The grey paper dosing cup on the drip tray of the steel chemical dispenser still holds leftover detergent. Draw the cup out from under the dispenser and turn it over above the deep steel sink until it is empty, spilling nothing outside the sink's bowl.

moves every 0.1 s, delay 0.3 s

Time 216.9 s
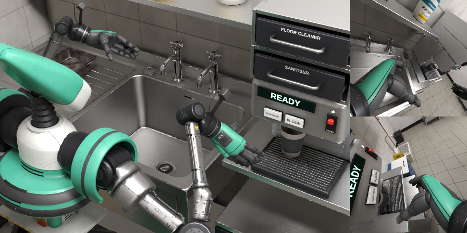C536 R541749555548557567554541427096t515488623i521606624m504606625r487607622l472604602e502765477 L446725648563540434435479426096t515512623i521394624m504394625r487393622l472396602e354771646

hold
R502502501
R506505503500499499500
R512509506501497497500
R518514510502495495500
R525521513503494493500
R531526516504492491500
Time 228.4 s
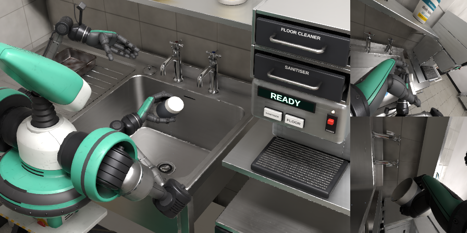C536 R484783643596525514501450587055t516512624i521583625m504580626r488580621l472580609e485795546 L446725648563540434435479426096t515512623i521394624m504394625r487393622l472396602e354771646

R499500500493500494500
R500500500495500496500
R500500500
hold
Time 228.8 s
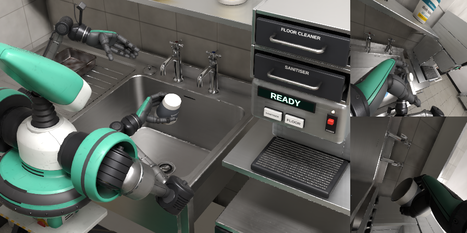C536 R484783643599512510494468595055t516512624i521583625m504580626r488580621l472580609e487793547 L446725648563540434435479426096t515512623i521394624m504394625r487393622l472396602e354771646

R500500500500500500500
hold
hold
R500499500503500502500
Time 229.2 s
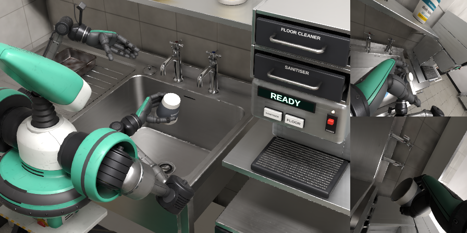C536 R484783643599510510494471596055t516512624i521583625m504580626r488580621l472580609e487793548 L446725648563540434435479426096t515512623i521394624m504394625r487393622l472396602e354771646

R500498500506500505500
R500498499511500510500
R500498499516500514500
R500498499521500518500e495504496
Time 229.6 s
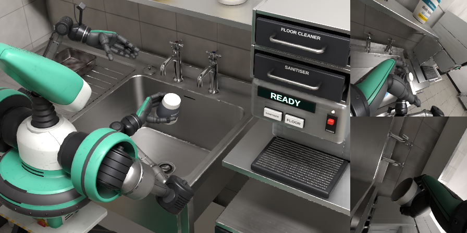C536 R484783643599511510494469595055t516512624i521583625m504580626r488580621l472580609e487793548 L446725648563540434435479426096t515512623i521394624m504394625r487393622l472396602e354771646

R500497499525500521500
R501497498527500523500
R501498498528500524500
R502497498529500524500e493508492
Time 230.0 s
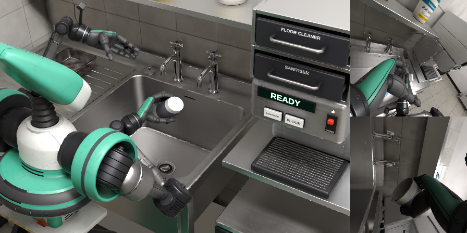C536 R484783643594530515504444583055t516512624i521583625m504580626r488580621l472580609e485795546 L446725648563540434435479426096t515512623i521394624m504394625r487393622l472396602e354771646

R502498498529500524500
R502499497529500525500
R501499497529499525500
R502499497529499524500e493507489
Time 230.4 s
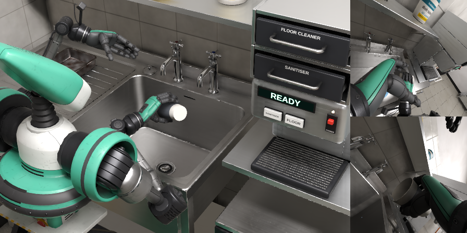C536 R484782643580551533529420552055t516512624i521583625m504580626r488580621l472580609e481799543 L446725648563540434435479426096t515512623i521394624m504394625r487393622l472396602e354771645

R504500496529500524500
R509500494529500525500
R515499491529500525500
R523499487528500525500e502504476
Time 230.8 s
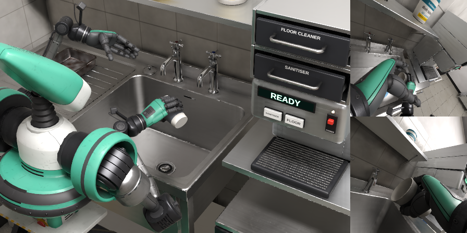C536 R484782643560555558559421515055t516512624i521583625m504580626r488580621l472580609e477802538 L446725648563540434435479426096t515512623i521394624m504394625r487393622l472396602e354771646

R530499483528500524500e507502472
R538498478527500523500
R543498475526500522500
R544498472523500520500
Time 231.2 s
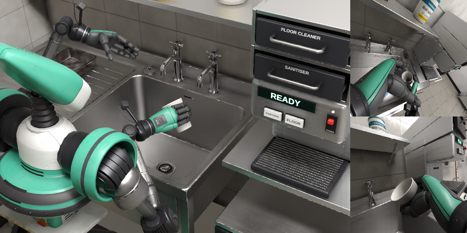C536 R491782639541543581584447485055t516512624i521583625m504580626r488580621l472580609e475805530 L446725648563540434435479426096t515512623i521394624m504394625r487393622l472396602e354771646

R545498470520500517500e511492460
R545498469515500513500e514487461
R544498469511500509500e513485463
R544498469506500505500
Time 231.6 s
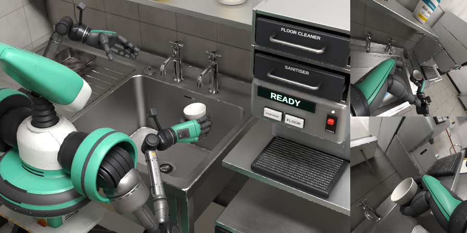C536 R509780628531521593595484472055t516512624i521583625m504580626r488580621l472580609e478805514 L446725648563540434435479426096t515512623i521394624m504394625r487393622l472396602e354771646

R543498469503501503500e501489469
R544498470e492495475
R544499470e493494478
R545499471e500490480
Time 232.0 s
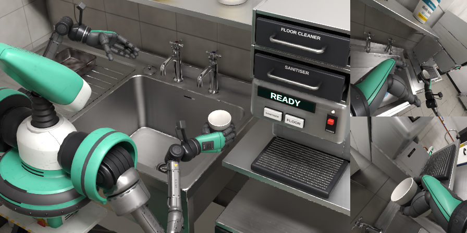C536 R528779614529510595596499471055t516512624i521583625m504580626r488580621l472580609e484798496 L446725648563540434435479426096t515512623i521394624m504394625r487393622l472396602e354771645

R547498474e500493486
R548499478
R548500483
R547499490e520486501
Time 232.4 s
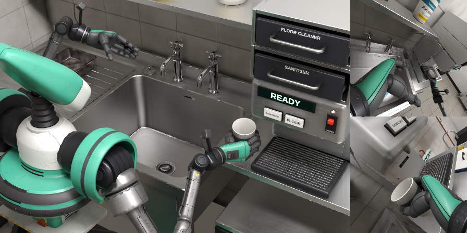C536 R547779600529510595596500471055t516512624i521583625m504580626r488580621l472580609e482794486 L446725648563540434435479426096t515512623i521394624m504394625r487393622l472396602e354771645

R545499497e523487507
R540500505e522490514
R534501511e520494519
R526502515e516497521
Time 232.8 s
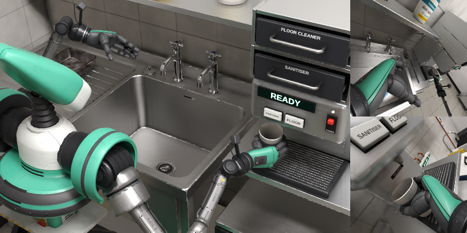C536 R568779594529510595596500471055t516512624i521583625m504580626r488580621l472580609e487790484 L446725648563540434435479426096t515512623i521394624m504394625r487393622l472396602e354771645

R519505515e511500520
R513505513e506501517
R508507510e503503513
R504507507e500504509
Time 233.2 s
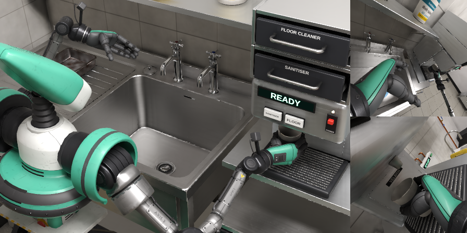C536 R582780598529510595596500471055t516512624i521583625m504580626r488580621l472580609e496787491 L446725648563540434436479426096t515512623i521394624m504394625r487393622l472396602e354771646

R501506503e499504505
R500503501e499502503
R500503501e499501502
Re499501501
